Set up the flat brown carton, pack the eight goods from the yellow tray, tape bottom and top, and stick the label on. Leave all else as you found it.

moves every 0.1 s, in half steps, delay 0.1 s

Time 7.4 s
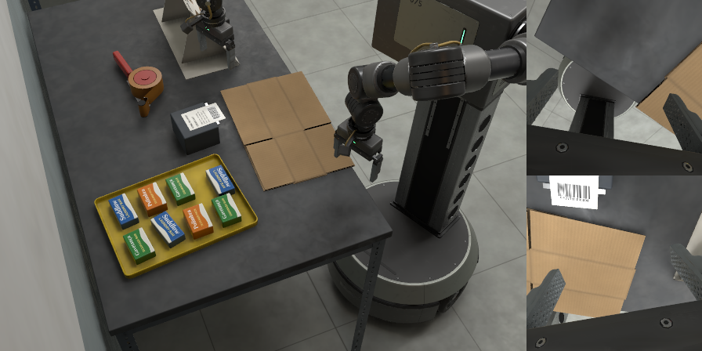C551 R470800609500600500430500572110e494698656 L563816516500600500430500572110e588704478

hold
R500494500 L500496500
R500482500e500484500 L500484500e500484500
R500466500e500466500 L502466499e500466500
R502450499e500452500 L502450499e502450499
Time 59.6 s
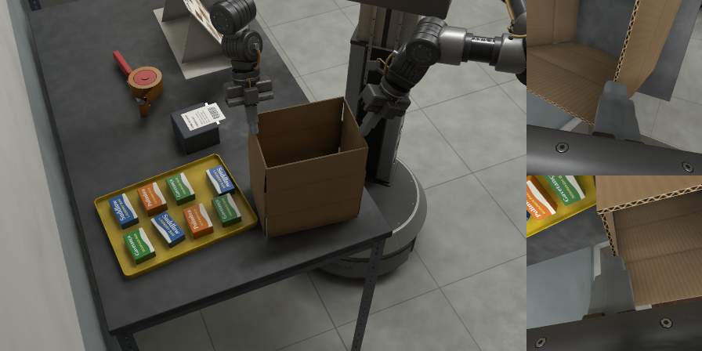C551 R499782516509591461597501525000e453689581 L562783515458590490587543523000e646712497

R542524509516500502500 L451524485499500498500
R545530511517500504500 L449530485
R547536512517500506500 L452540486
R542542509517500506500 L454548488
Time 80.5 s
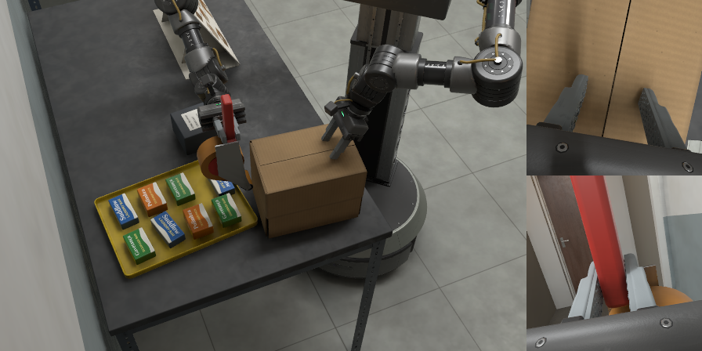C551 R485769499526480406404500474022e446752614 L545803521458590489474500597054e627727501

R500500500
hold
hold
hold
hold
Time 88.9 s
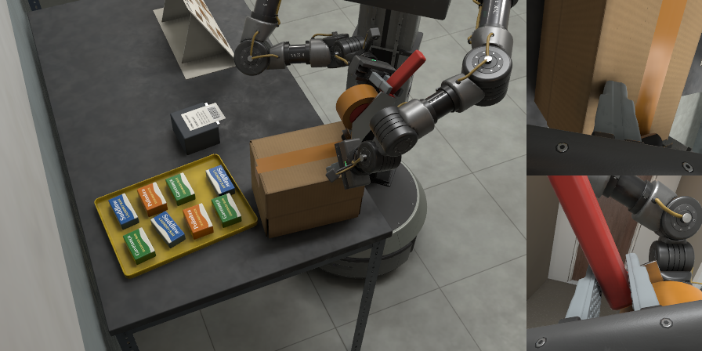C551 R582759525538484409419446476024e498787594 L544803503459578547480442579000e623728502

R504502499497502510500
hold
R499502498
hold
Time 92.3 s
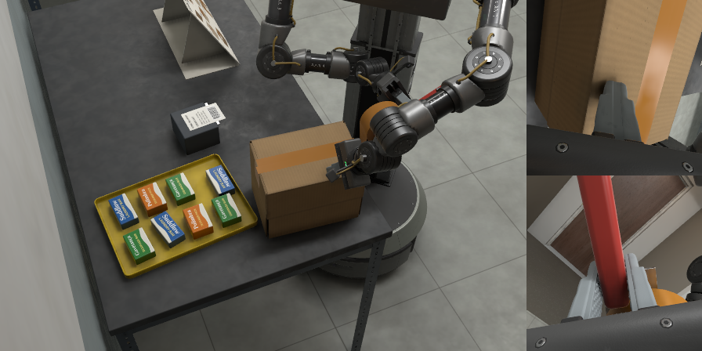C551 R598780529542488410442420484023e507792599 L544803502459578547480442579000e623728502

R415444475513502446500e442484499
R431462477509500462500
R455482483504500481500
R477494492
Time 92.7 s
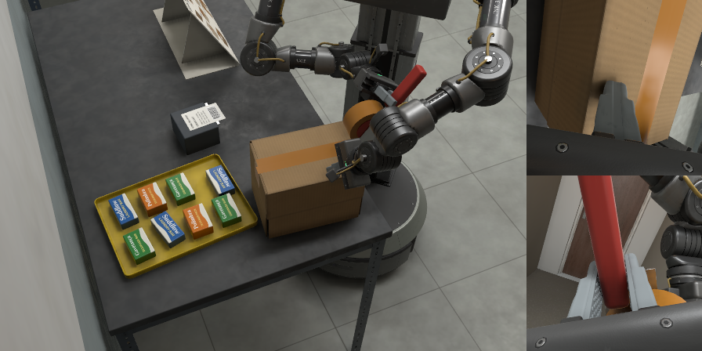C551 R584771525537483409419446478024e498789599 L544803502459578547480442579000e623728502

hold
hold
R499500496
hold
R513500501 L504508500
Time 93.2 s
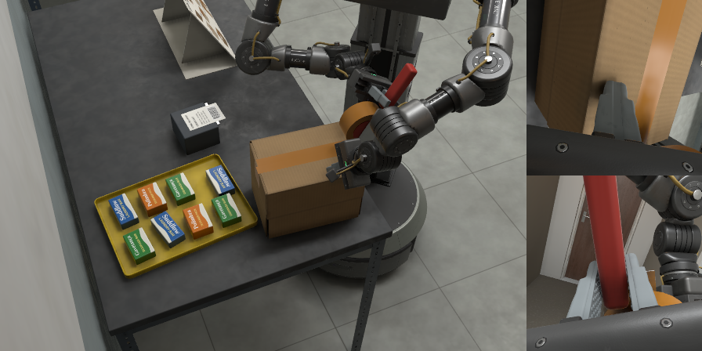C551 R582770525536482408418448478024e498789599 L544803502459578547480442579000e623728502

R540500508 L504496500
R561480513498500505500 L507480495
R562440510495502508500 L509466486
R526412496491504516500e535490463 L510460477
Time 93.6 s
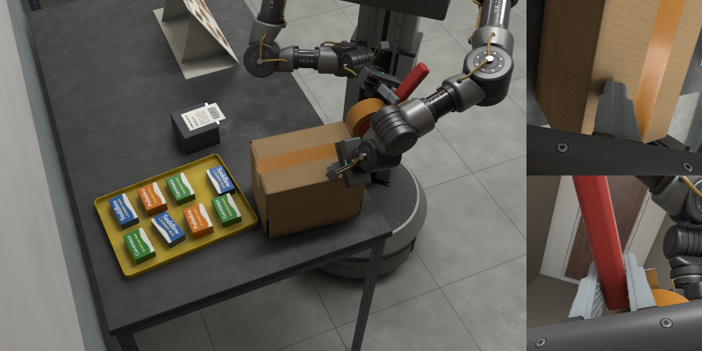C551 R591766526536482408419445479022e507792599 L545800501460579547479442579000e623726502

R465408475487506527500e473466448 L508466477
R402432457485508538500e406446451 L502478482
R363468450483510545500e360432471 L496490491
R349500458485512549500e342426497
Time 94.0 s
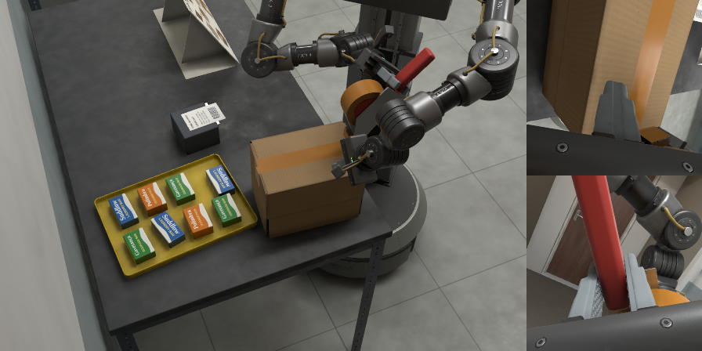C551 R578753520536482408433427488022e494783590 L547795498460579547479442579000e623722501

R349520470488512552500e343422522
R352532484493512554500e351420543
R352542495496512557500e361418556 L503498503
R352550506499512558500e376418567
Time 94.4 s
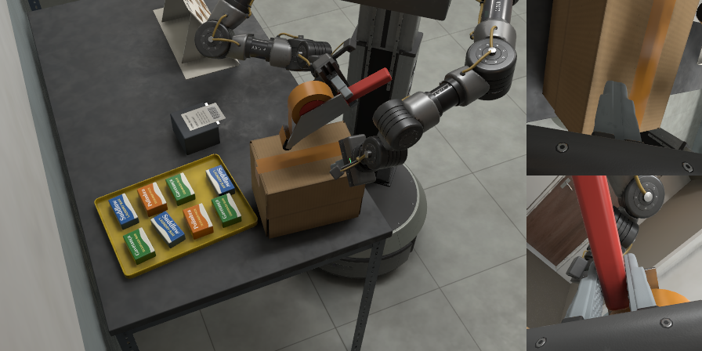C551 R548759516533489406461408497022e465768597 L546795498460579547479442579000e623722501

R351556515502510561500e388414577
R355558524507508564500e400410584
R359560535510506565500e412410590
R364560546514504565500e425412595
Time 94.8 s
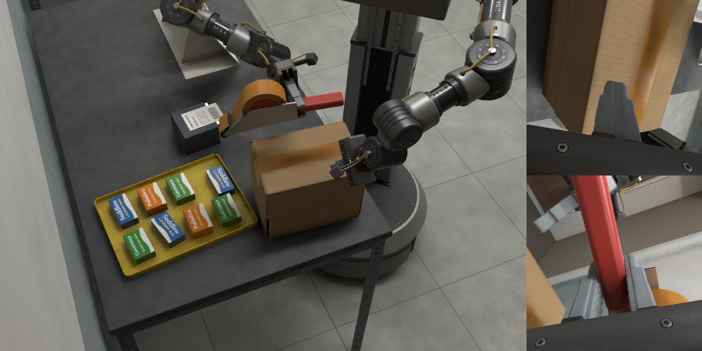C551 R523769519530504405496400495022e449755609 L546795498460579547479442579000e623722501

R365562556517502566500e437410597
R369562566521498565500e448410599
R372564573523494566500e459412599
R375564581527490565500e472418599
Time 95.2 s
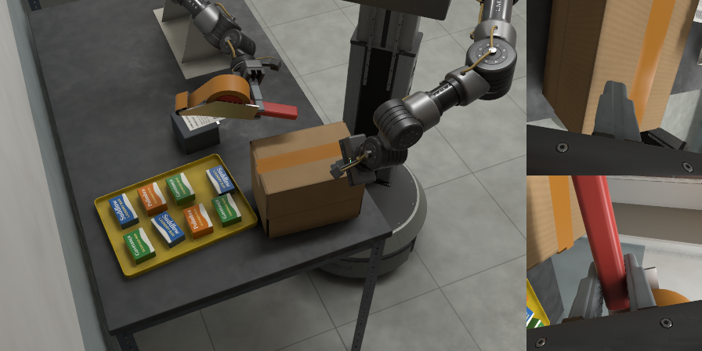C551 R494782532523530407543411482022e435734633 L546795498460579547479442579000e623722501

R378564588531488563500
R382560595531484559500
R388558599534480555500
R390556605535476553500
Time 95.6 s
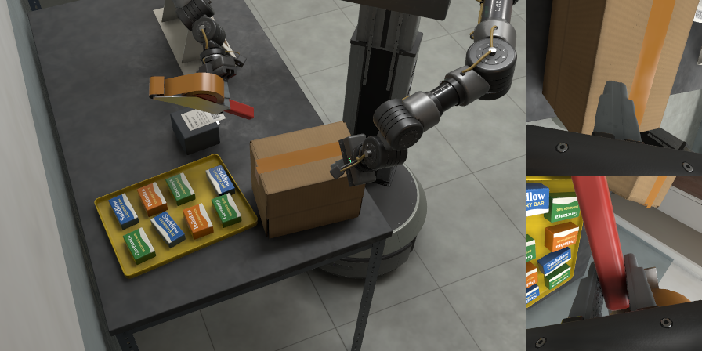C551 R474793548516553417572436473022e433723648 L546795498460579547479442579000e623722501

R392556608537472552500
R394554614538470549500
R397550617541468544500
R399550621541466540500
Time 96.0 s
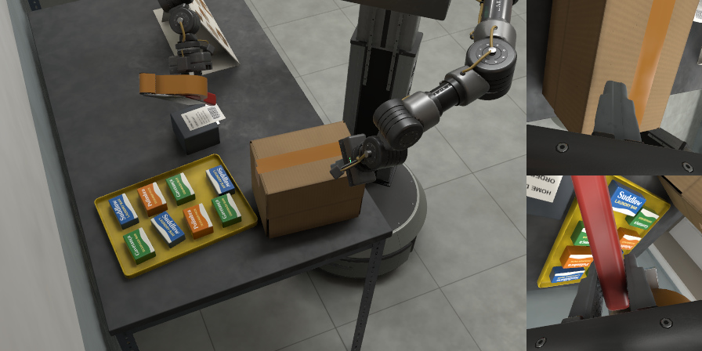C551 R451806573507579439595475479022e435714665 L546795498460579547479442579000e623722501

R401548620542464535500
R402546624540464532500
R404542623541462527500
R403542626542462525500
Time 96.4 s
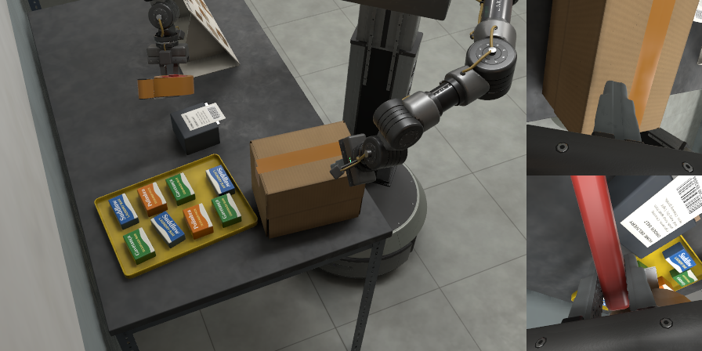C551 R434814594501592461600498497022e436712670 L546795498460579547479442579000e623722501

R406540622540462521500
R404540623540464519500
R406538622538464515500
R402538624537466512500
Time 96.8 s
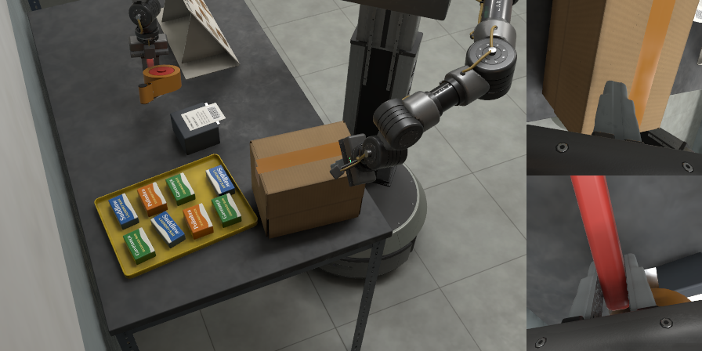C551 R414823621494599491596508526022e436713670 L546795498460579547479442579000e623722501

R399536623536466510500
R402536617534470506500
R406540607530472506500e488528447 Le500502500
R428548579523480504500e488538440
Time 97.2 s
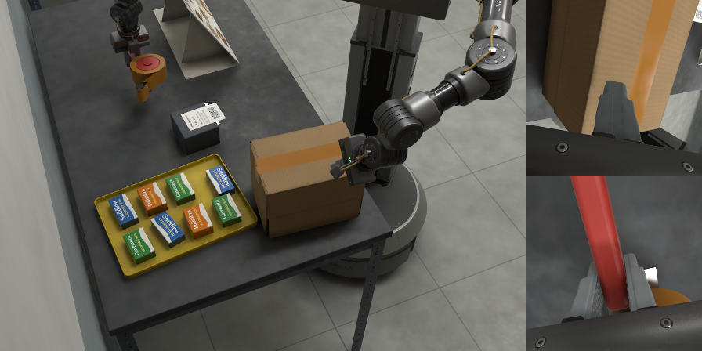C551 R397830642490599511589504545022e435715666 L546795498460579547479443579000e623722501

R457558538e492540441
R490554513
R503532497
hold
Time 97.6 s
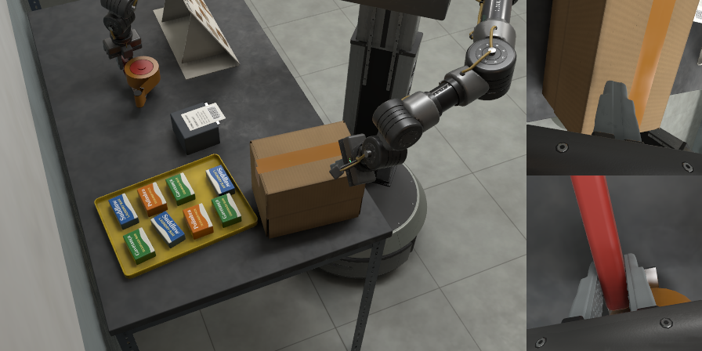C551 R389841650487597518586502551022e433723655 L546795498461579547479442579000e623722501

hold
hold
hold
R501498497499500496500
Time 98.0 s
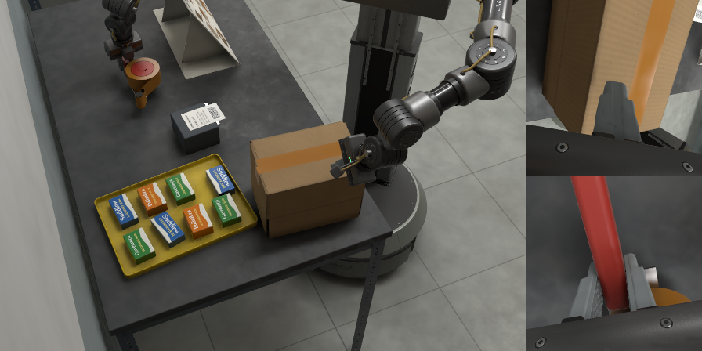C551 R390841650487598518586502551022e433723655 L546795498460579547479442579000e623722501

hold
L501500497
hold
hold
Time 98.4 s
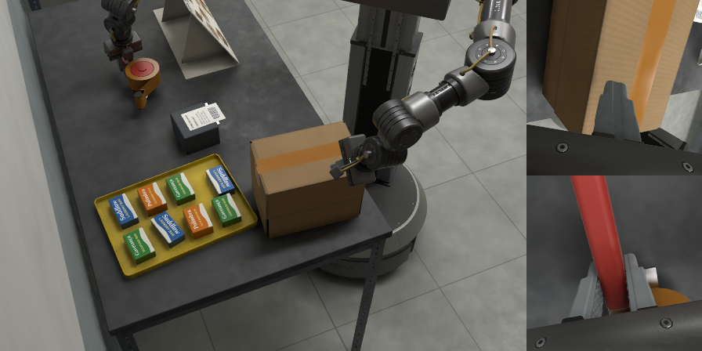C551 R390841650488598518586501551022e433724654 L546795497460579547479442579000e622722501

hold
R500514500497500497500
R500530500
R501540502
R502534499
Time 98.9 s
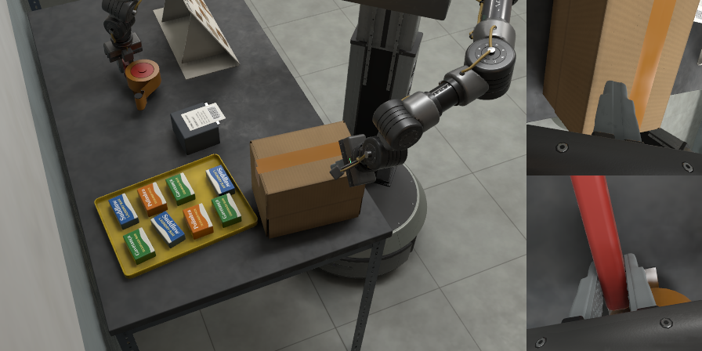C551 R389845650489598517586501551022e434728651 L546795497460579547479442579000e622722501

R503526501
R502516499
R502508499
R502500499
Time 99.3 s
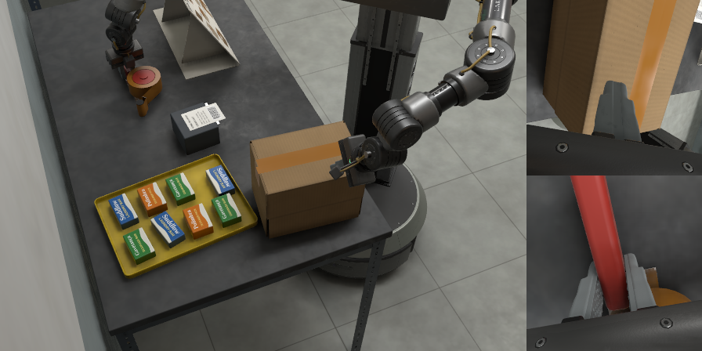C551 R389851650489598517586501551022e434732648 L546795497460579547479442579000e622722501

hold
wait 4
R503496501
hold
hold
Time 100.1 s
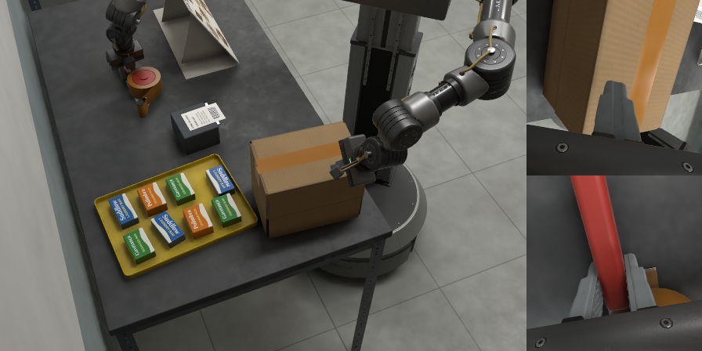C551 R390851650489598517586501551022e434732649 L546795497460579547479442579000e622722501

hold
R500498500500500500528
hold
R500500500
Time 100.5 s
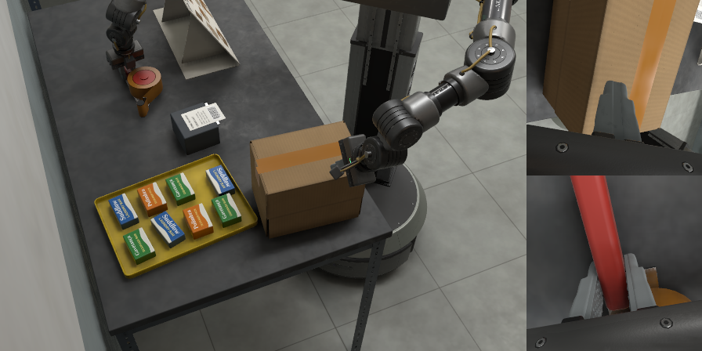C551 R390850650489598517586501551036e434732649 L546795497460579547479442579000e622722501

hold
hold
hold
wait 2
R503470501 L507496502498498507500
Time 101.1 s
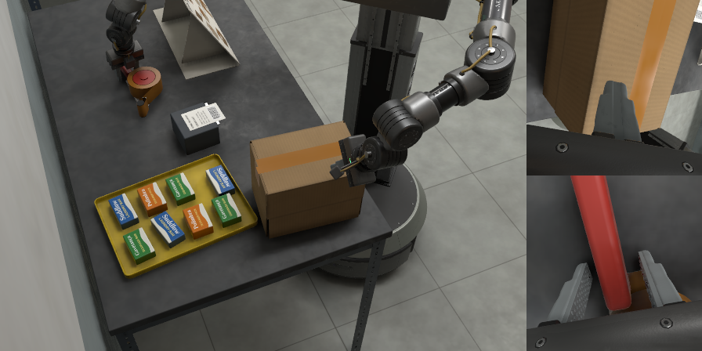C551 R390851650489598517586501551050e434732649 L546795497460579547479442579000e622722501

R499440498498500501495 L514492503494496513500e568510487
R484404487486508503500 L534492504490494519500
R480392465473518502490 L550494507489494521500
R496408422460530501500 L566500509489492526500
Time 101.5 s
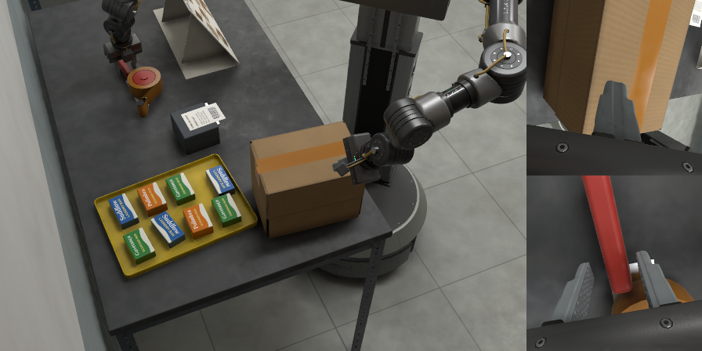C551 R388841649488598514586503550045e433724655 L548794498454578543481444581000e633724499

R525438377452538499500 L573506510487490527500
R554466352453542495500 L577512511487490527500
R571476350455544489495 L581516509487490527500
R584482358460542485500 L584518512486490525500
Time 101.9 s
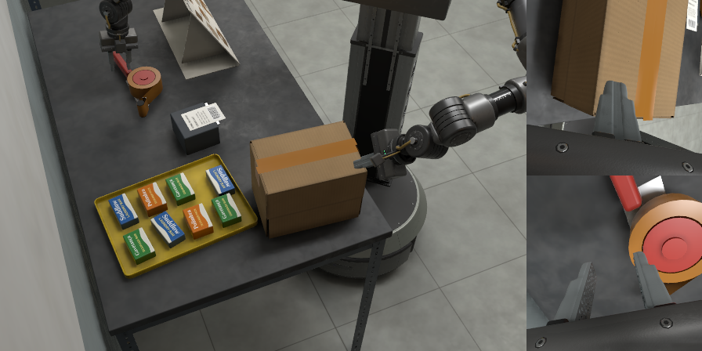C551 R393827626489598486596514523035e435715666 L564795500438571532486449585000e667734503

R596484364461542483500 L584520512486492525500
R605486372463542478500 L585520514486492525500
R610486380465540475495 L584524512487492522500
R619488385468540472500 L584526512487490522500e604510565
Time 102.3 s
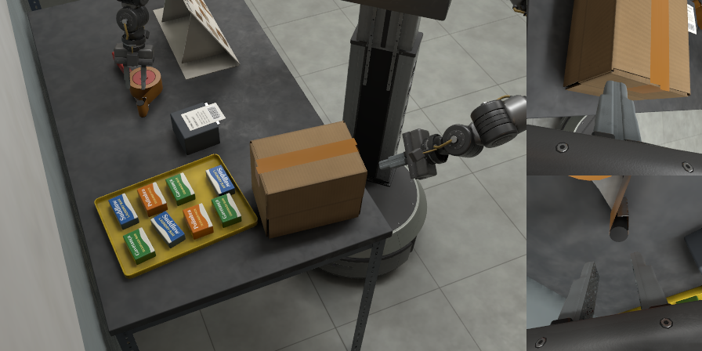C551 R411824600493593464600504492030e435715666 L580799502425562522489455589000e690739513

R622488393469540469500 L583526511485490523500
R627488402470540467500 L586528512485490523500
R633488406473540463495e492520458 L587530514485490523500
R638486414474540461500 L587532514485488521500
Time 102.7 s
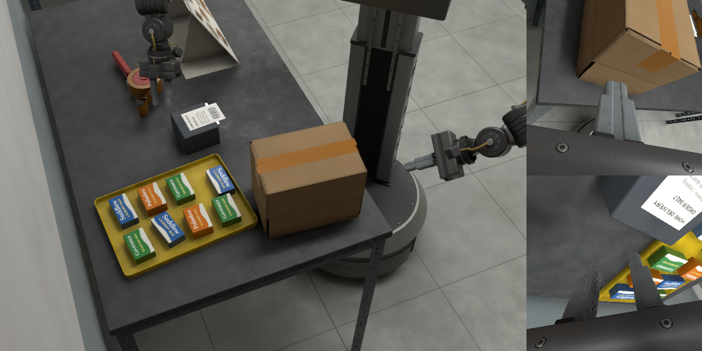C551 R435822580499585447592481467025e434718660 L596804504415552511489462592000e707740526

R638486419475540458500 L584532512485488521500
R645490431478540453500 L583534511483488522500
R647488437479540450500 L583536511483488522500
R650486444482538447500 L583540511483486522500
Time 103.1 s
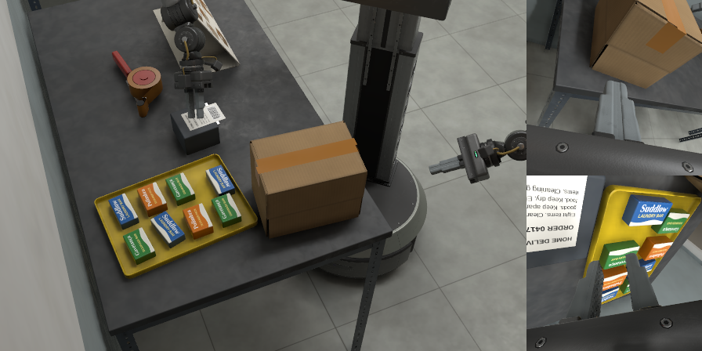C551 R462819564506575434571450450025e433726650 L613811506408540499486471595000e718741538

R652486450484538446495e513570433 L581540509483486522500
R653486458485538444500e523584431 L570538509483486522500
R656486465486538441500 L559534507484486519500
R653486475488538440500 L538528505487488516500
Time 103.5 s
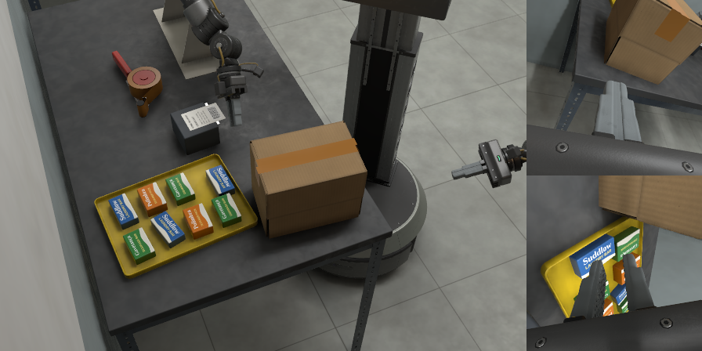C551 R492816555512563424533425443020e437742637 L628818508404526487481479596000e721746546

R655484481489538438495 L524522501490490513500
R656484489491538433500e593646464 L509514501493494509500
R657482495492538430500e615652477
R656480504492536430500e637650494
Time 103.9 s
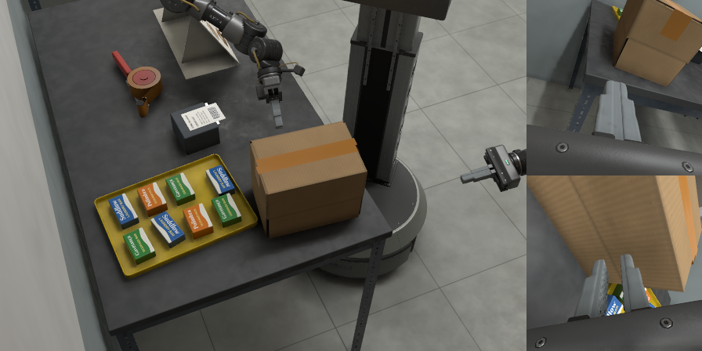C551 R522813551517552416484418446015e454769630 L632822509404518480478484596000e720751549

R654478511493536427495e658642514
R652474521493536426500e672626545
R651470530493538421500e687610573
R644464539494536419500e687582601
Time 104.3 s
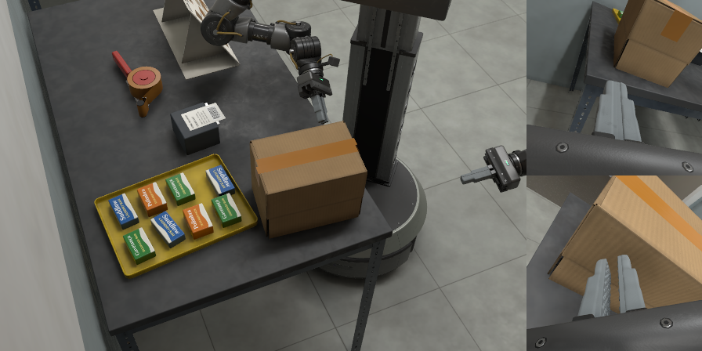C551 R552809554519539410434437459010e486794637 L632822508404518480477484596000e720751549

R636456546495534414500e676554601
R620442554494532412500e656528598
R594432556494530412490e634506596
R557428547495524425500e592494578
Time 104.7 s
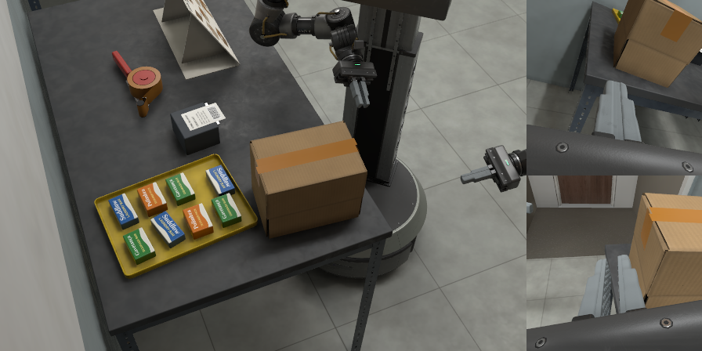C551 R577800563516526405403483480010e517801656 L632822508404518480477484596000e720751549

R524436534495518444500e554492550
R505460518495510470500
hold
R499498498499500498500
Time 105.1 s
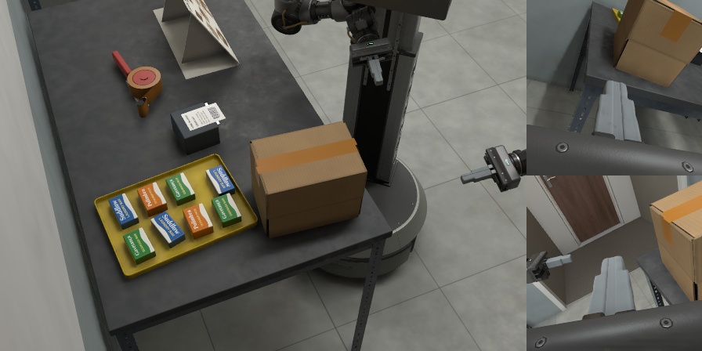C551 R582790568512519403402515491000e525800662 L632822509404518480477484596000e720751549

hold
hold
hold
hold
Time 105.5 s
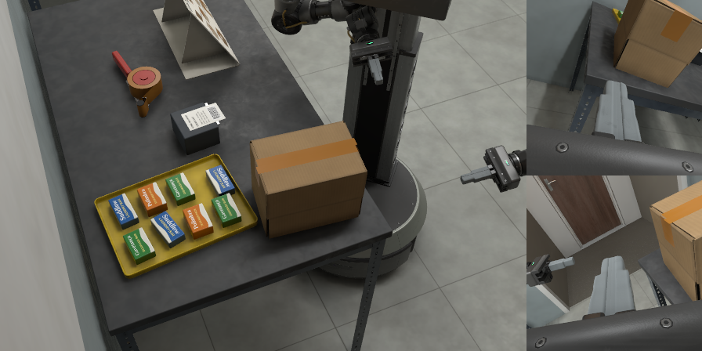C551 R582789568512518402402516491000e525800662 L632822508404518480477484596000e720751549

hold
hold
B503500498
B514500493
B528500485
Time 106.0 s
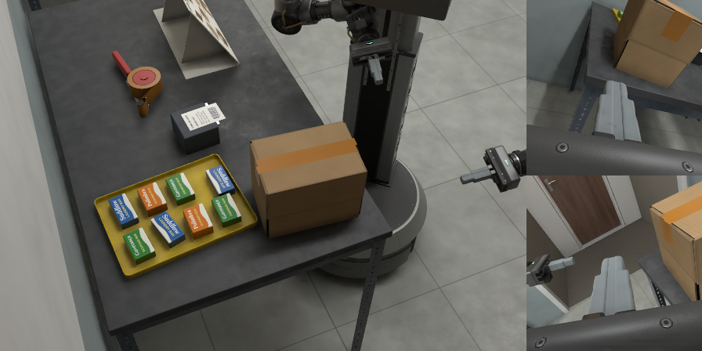C551 R581789567512518402402516491000e524800661 L631822507403517481478484596000e718751546

R495502493 B542499478
B553499472
B561498469
B562498468
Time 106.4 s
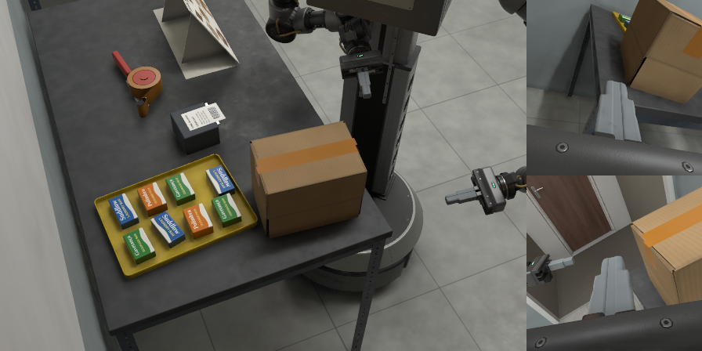C551 R568789548504518402401516499000e518800647 L613822485402518488485484598000e703751518

B560498469
L500498504 B554499474
B545499478
B532499483
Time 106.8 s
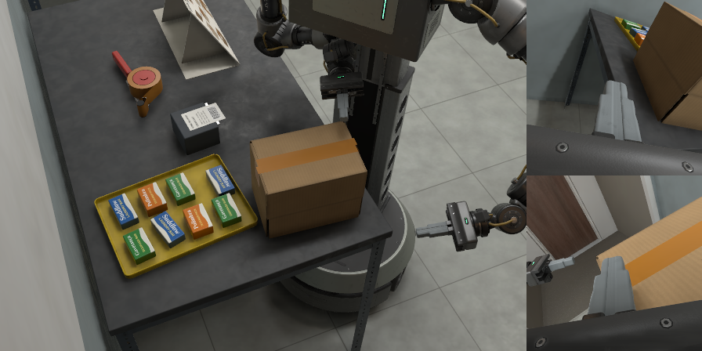C551 R553789532497518402401516506000e512800635 L594822465402518495492484598000e689751494

L503498503 B516500491
B504500494
B495500485
B490500468
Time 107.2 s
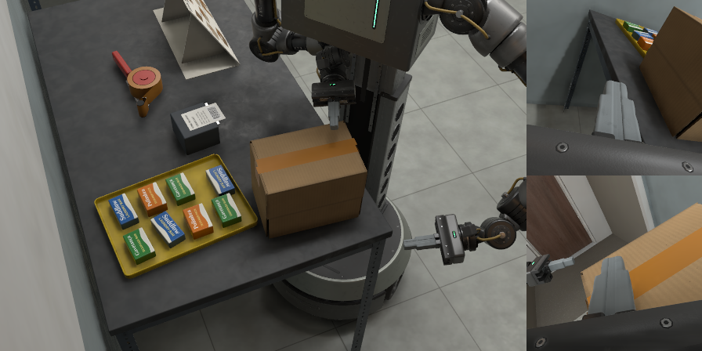C551 R548789528494518402402516509000e510800631 L586822460402518499496484599000e680751482

L496500500 B486500453
B483501441
B480501432
L499498503500502500500 B478501426
